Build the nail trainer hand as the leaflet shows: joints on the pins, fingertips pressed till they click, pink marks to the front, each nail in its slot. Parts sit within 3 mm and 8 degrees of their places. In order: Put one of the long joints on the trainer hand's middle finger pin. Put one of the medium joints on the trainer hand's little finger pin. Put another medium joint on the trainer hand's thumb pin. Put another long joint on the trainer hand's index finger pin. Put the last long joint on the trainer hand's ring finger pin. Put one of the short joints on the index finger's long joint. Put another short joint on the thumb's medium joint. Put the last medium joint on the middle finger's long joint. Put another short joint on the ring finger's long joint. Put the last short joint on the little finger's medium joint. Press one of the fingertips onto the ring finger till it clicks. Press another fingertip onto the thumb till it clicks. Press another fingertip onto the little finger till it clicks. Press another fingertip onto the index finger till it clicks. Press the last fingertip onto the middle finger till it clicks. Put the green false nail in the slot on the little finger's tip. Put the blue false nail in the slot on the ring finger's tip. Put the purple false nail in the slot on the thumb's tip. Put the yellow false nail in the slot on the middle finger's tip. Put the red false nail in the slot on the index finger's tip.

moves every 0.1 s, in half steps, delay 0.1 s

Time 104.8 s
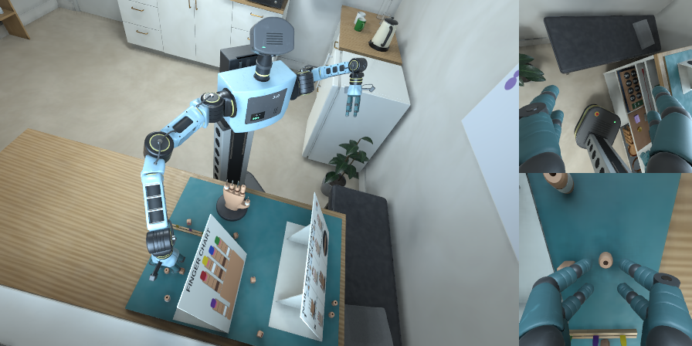C552 R457754331500600500403500523032t519476631i519524631m481524631r481476631e444677403 L655701515515585450453462420112t519566631i519434631m481434631r481566631e602702581

hold
hold
Rt500506500i500494500m500494500r500506500
Ri500495500m500495500r500504500
Rt500504499i500493499m500493499r500507499
Rt500504500i500496500m500496500r500504500
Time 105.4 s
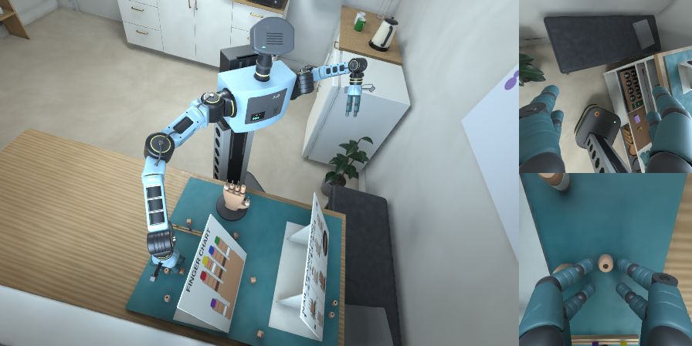C552 R457756331500600500403500523025t519480631i519521631m481521631r481479631e444677402 L655701515515585450453462420112t519566631i519434631m481434631r481566631e602702581

Rt500505500i500495500m500496500r500504500
Rt500504500i500496500m500496500r500504500
Rt500504500i500495500m500496500r500504500
Rt500499500i500501500m500496500r500504500
Rt500503499i500495498m500497499r500503499
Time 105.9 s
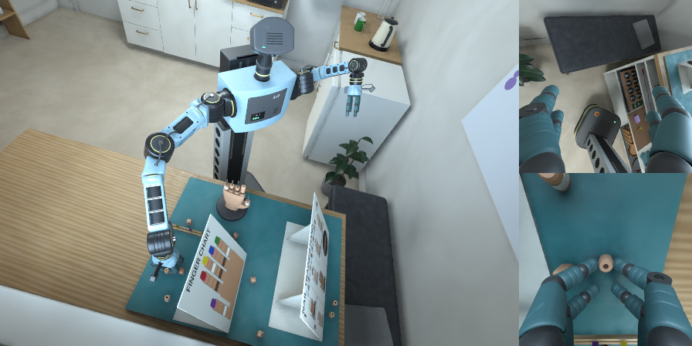C552 R457756331500600500403500523015t519485631i519516631m481515631r481485631e444677402 L655701515515585450453462420112t519566631i519434631m481434631r481566631e602702581

Rt500507497i500490496m500493497r500507497
R500496502t500508497i500487495m500492496r500508496
R500476502t500508497m500492497r500507497
R501448502
R501410502498508500500m500497499
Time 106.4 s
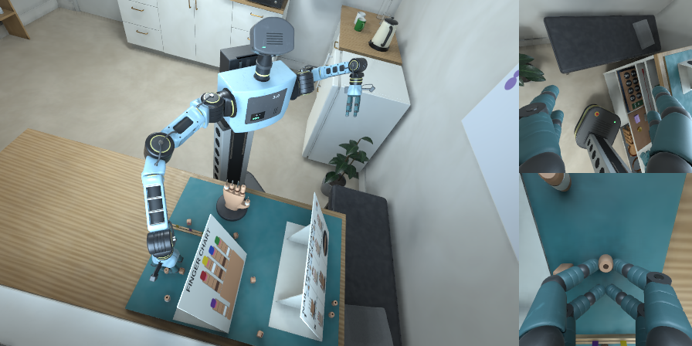C552 R457755331500600500403500523013t519486630i519515631m481507628r481493628e444677403 L655701514515585450453462420112t519566631i519434631m481434631r481566631e602702581

R503378503499518498500
R507354504499534496500
R511342507498548493500
R515338508498560491500e488464516
R520336511496566491500e494462509
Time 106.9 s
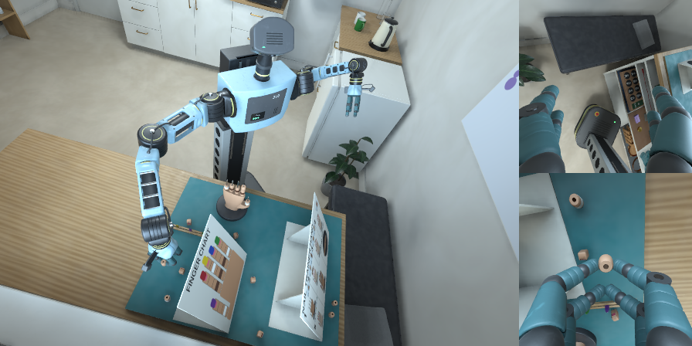C552 R458731331502600498408503538013t519486630i519515631m481506628r481493628e439672406 L655701515515585450453462420112t519566631i519434631m481434631r481566631e602702581

R533338517496570493500
R548342522495572495500
R573356531497574495500
R598374537497576495500
R621400543499576498500
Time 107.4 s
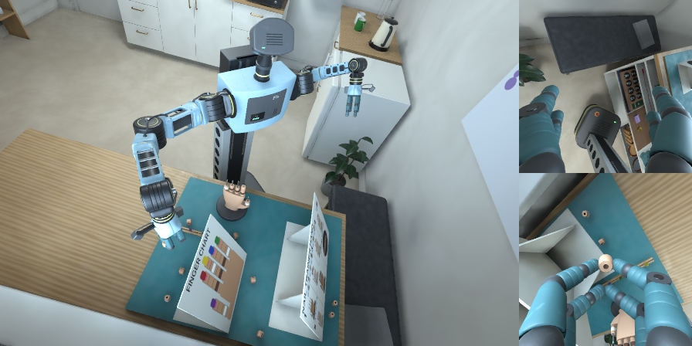C552 R466698334505599491438510578013t519486630i519515631m481506628r481493628e438664408 L654701515515585450453462420112t519566631i519434631m481434631r481566631e602703581

R636424549499578498500
R645452557500578500500e547460479
R644478567502578499500
R637506578504578499500
R627530585507578498500
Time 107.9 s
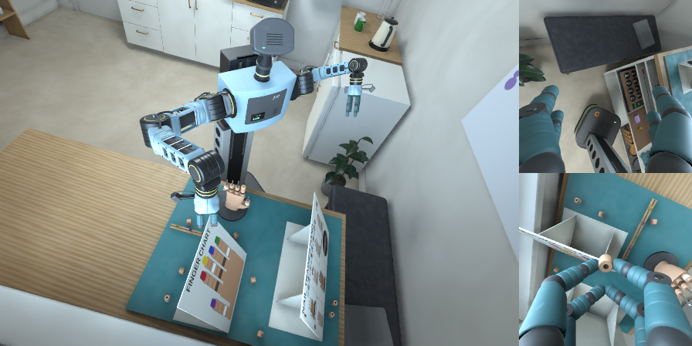C552 R494682344500599488489512599013t519486630i519515631m481506628r481493628e446657404 L655701515515585450453462420112t519566631i519434631m481434631r481566631e602702581

R611554594509576498500
R595572598509574496500
R579584604510572494500e510508492
R568592606510568492500
R558600607510564492500
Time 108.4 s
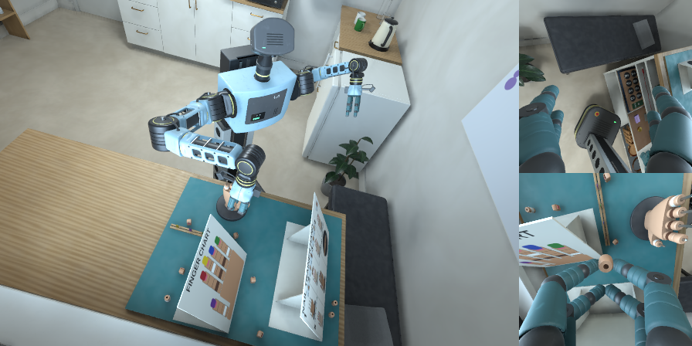C552 R517693363496600493543508590013t519486630i519515631m481506628r481493628e452656401 L655701515515585450453462420112t519566631i519434631m481434631r481566631e602702581

R552602606510560492500
R544596598508548494500
R534586587505532495500
R524568568505518495500
R515550549
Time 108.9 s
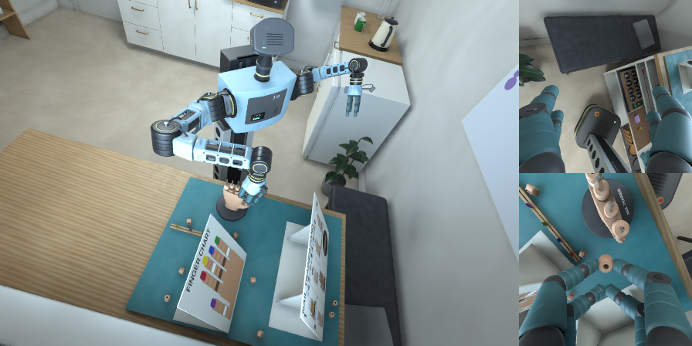C552 R528714383498600498574503567013t519486630i519515631m481506628r481493628e454660399 L655701515515585450453462420112t519566631i519434631m481434631r481566631e602702581

R507530529
hold
R500504506
hold
hold
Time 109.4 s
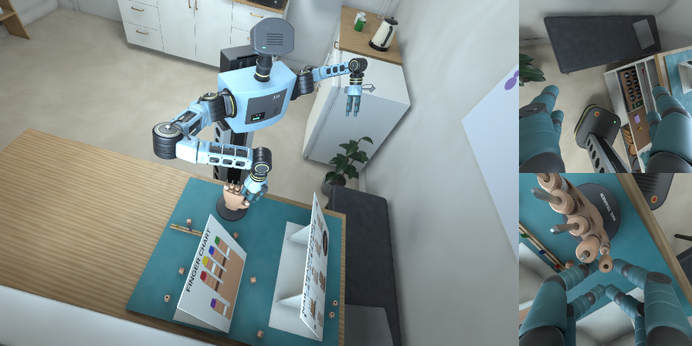C552 R530720390500600500577500564013t519486630i519515631m481506628r481493628e454661398 L655701515515585450453462420112t519566631i519434631m481434631r481566631e602702581

hold
hold
hold
R496500501
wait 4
R496506499
R496514499502500499500
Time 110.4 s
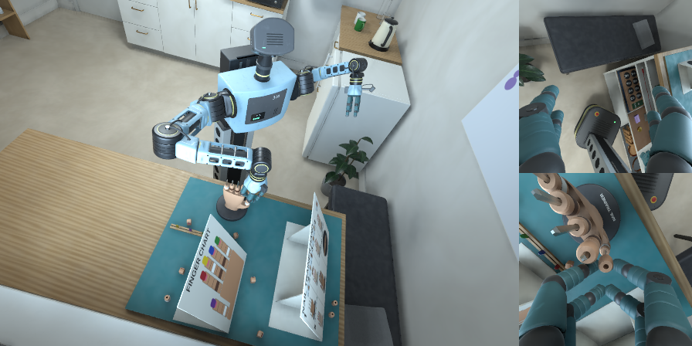C552 R530720390500600500577500564013t519486630i519515631m481506628r481493628e454662398 L655701515515585450453462420112t519566631i519434631m481434631r481566631e602702581

R496522499
R496526499
R498532501
R498536501
R498538501e505506497
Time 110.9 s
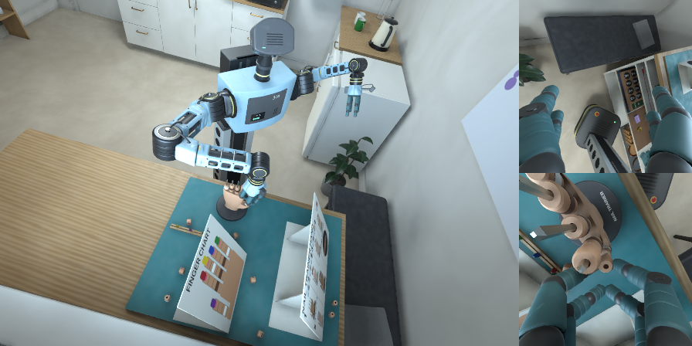C552 R529726389500600501577499564013t519486630i519515631m481506628r481493628e454663398 L655701515515585450453462420112t519566631i519434631m481434631r481566631e602702581

R498534501e502502499
hold
hold
R498502501
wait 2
Rt500503499i500494498m500499500r500501500
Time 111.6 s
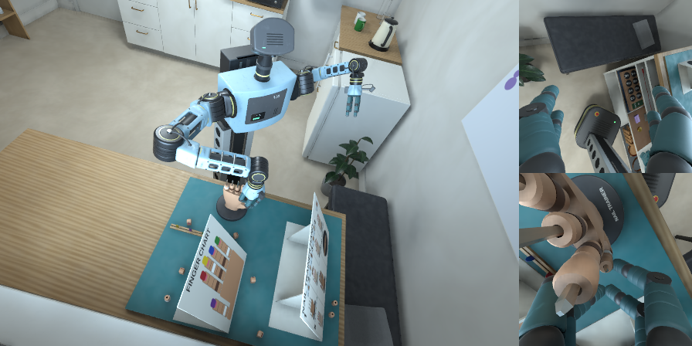C552 R529731389500600501577499564015t519485631i519516631m481507628r481492628e454664398 L655701515515585450453462420112t519566631i519434631m481434631r481566631e602702581

Rt500499500i500501500m500499500r500500499
Rt500498500i500502500m500502500r500498500
Rt500496500i500504500m500504500r500496500
Rt500491500i500508500m500512501r500489501
Ri500508500m500514502r500488502
Rt500495500i500505500m500512502r500489502
Rm500508502r500493502
R500488502r500495501
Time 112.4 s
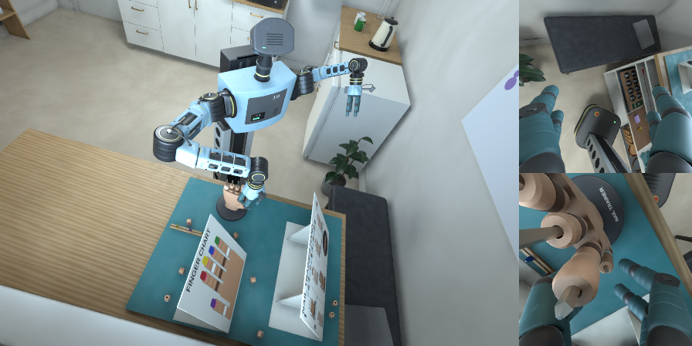C552 R529731389500600501577499564032t519476631i519524631m481520630r481480630e454664398 L655701515515585450453462420112t519566631i519434631m481434631r481566631e602702581

R498472501m500503501r500497501
R497454495
R493444486
R486430464498502500500
R480414441494504499500
